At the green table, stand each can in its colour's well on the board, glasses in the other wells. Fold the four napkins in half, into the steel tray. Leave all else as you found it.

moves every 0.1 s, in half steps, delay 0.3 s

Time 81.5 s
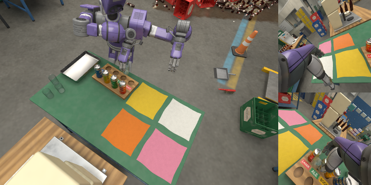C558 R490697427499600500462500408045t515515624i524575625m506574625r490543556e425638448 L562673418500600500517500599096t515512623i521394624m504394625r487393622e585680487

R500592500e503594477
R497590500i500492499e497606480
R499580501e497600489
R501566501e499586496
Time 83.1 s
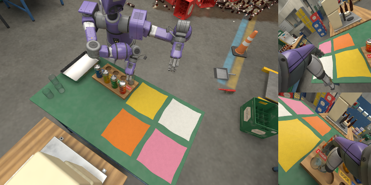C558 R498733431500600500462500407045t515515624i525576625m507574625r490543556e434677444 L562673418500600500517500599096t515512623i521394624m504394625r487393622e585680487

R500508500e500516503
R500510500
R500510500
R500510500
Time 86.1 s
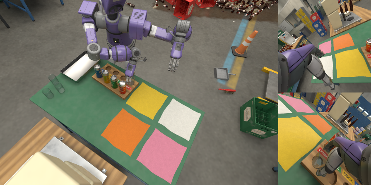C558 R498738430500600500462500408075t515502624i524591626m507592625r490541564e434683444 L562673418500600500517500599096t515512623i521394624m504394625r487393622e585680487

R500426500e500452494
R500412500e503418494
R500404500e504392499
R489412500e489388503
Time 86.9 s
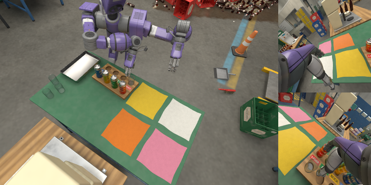C558 R496711430500600500462500407075t515502624i524591626m507592625r490540566e433659443 L562673418500600500517500598096t515512623i521394624m504394625r487393622e585680487

R407502481501496501500e404484503
R409500481500496500500e405472513
R407502481500496500500e402478519
R408500482
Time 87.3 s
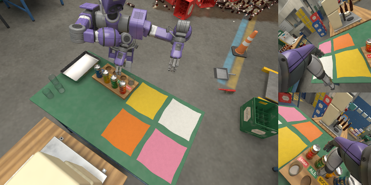C558 R479706427500600500464500407075t515502624i524591626m507592625r490540566e416647444 L562673418500600500517500598096t515512623i521394624m504394625r487393622e585680487

R405502482501498501500
R408502482501498501500
R408502482500496500500
R408504482500496500500
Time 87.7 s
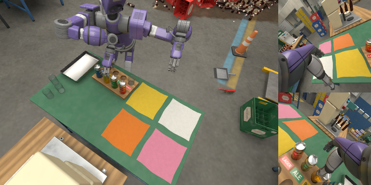C558 R458706423500600500466500406075t515502624i524591626m507592625r490540566e395643448 L562673418499600500517500598096t515512623i521394624m504394625r487393622e585680487

R408504482e411524547
R407506483500496500500
R405508485500494500500
R408508485499492501500
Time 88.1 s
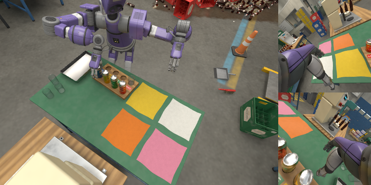C558 R438707419500600500469500405075t515502624i524591626m507592625r490540566e375645456 L562673418499600500517500598096t515512623i521394624m504394625r487393622e585680487

R405510485499492501500
R407512486500492500500
R408512485500492500500
R407514486500492500500
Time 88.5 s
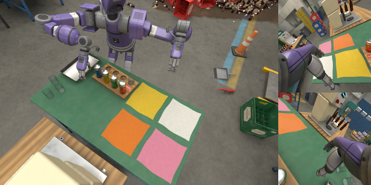C558 R418708416500600500474500404075t515502624i524591626m507592625r490540566e357651469 L562673418499600500517500598096t515512623i521394624m504394625r487393622e585680487

R408514488500492500500e463514565
R409512489500490500500
R407512486500490500500
R407514486499492501500
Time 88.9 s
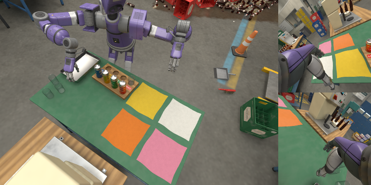C558 R397711413501600500480500402075t515502624i524591626m507592625r490540566e345657485 L562673418499600500517500598096t515512623i521394624m504394625r487393622e585680487

R409514486499492501500
R412520489500492500500
R418534489500492500500
R433554490501494501500
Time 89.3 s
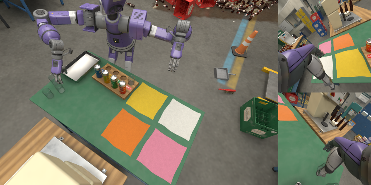C558 R377714410500600500487500401075t515502624i524591626m507592625r490540566e340661497 L562673418500600500517500599096t515512623i521394624m504394625r487393622e585680487

R459576493e500514497
R483582497e501514493
R494574500e501516493
R499562501e501516493
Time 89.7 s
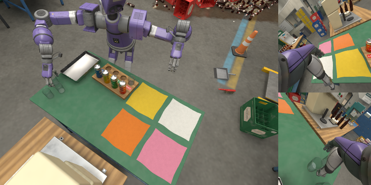C558 R361723408500600501492501400075t515502624i524591626m507592625r490540566e338664503 L562673418500600500517500599096t515512623i521394624m504394625r487393622e585680487

R501544499e501512493
R500530500e501508493
R500514500
hold
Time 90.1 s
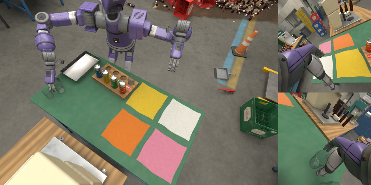C558 R360738408500600501492501400075t515502624i524591626m507592625r490540566e339668501 L562673418500600500517500598096t515512623i521394624m504394625r487393622e585680487

hold
hold
R504500499t500504500i500496500m500495500
R507500499
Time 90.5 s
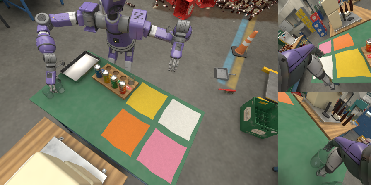C558 R360741408500600500492500400075t515502624i524591626m507592625r490540566e339669500 L562673418500600500517500599096t515512623i521394624m504394625r487393622e585680487

R507500499t500504500i500496500m500495500
Rt500504500i500496500m500495500
Rt500504500i500495500m500495500
Rt500504500m500495500
Rt500504500i500495500m500495500
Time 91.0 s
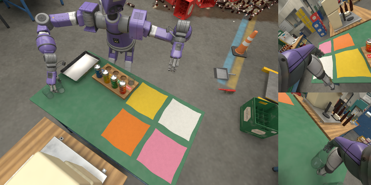C558 R361741407500600500492500400067t515505624i524588625m507587625r490540566e339669499 L562673418500600500517500599096t515512623i521394624m504394625r487393622e585680487

Rt500504500i500495500m500495500
Rt500504500i500495500m500495500
Rt500504500i500495500m500495500
Rt500504500i500495500m500495500
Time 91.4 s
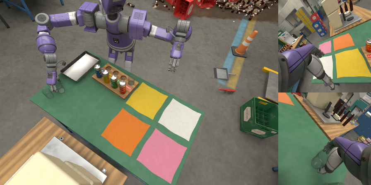C558 R361741407500600500492500400057t515510624i524582625m507581625r490540566e339669499 L562673418500600500517500599096t515512623i521394624m504394625r487393622e585680487

Rt500504500i500495500m500495500
Rt500499500i500500499m500495500
Rt500505499i500498499m500498499
Rt501512498i500496499m500497498r500500497
